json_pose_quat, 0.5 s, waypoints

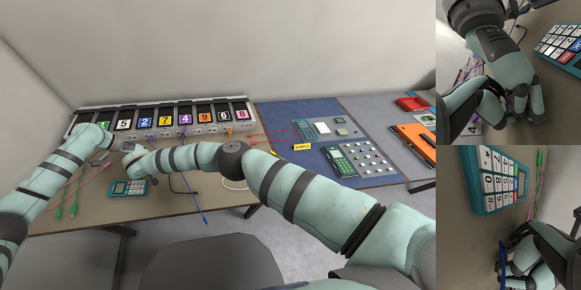R 505 238 767, 67 -15 -73, 0 98 -20, 19, tips 14 18 90, 13 64 91, 6 36 62. L 520 235 760, 11 0 -99, 1 100 0, 2, tips 15 -28 90, 15 -49 92, 5 -37 53. Base. Head -9 46. Camera 151 -12 1329, 57 -10 -82, -15 -99 2
{"right": {"position": [0.505, 0.238, 0.767], "rotation": [0.356, -0.035, 0.929, -0.093], "gripper": 0.019, "thumb": [0.014, 0.018, 0.090], "index": [0.013, 0.064, 0.091], "middle": [0.006, 0.036, 0.062]}, "left": {"position": [0.520, 0.235, 0.760], "rotation": [0.055, 0.004, 0.999, 0.000], "gripper": 0.002, "thumb": [0.015, -0.028, 0.090], "index": [0.015, -0.049, 0.092], "middle": [0.005, -0.037, 0.053]}, "base": [0.000, 0.000, 0.000], "head": [-0.149, 0.798]}

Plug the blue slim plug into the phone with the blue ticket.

{"right": {"position": [0.476, 0.221, 0.809], "rotation": [0.356, -0.020, 0.932, -0.067], "thumb": [0.014, 0.018, 0.091], "index": [0.014, 0.061, 0.091]}, "left": {"position": [0.520, 0.236, 0.767], "rotation": [0.054, 0.004, 0.999, -0.001], "gripper": 0.000, "thumb": [0.015, -0.035, 0.087], "index": [0.016, -0.041, 0.088]}}
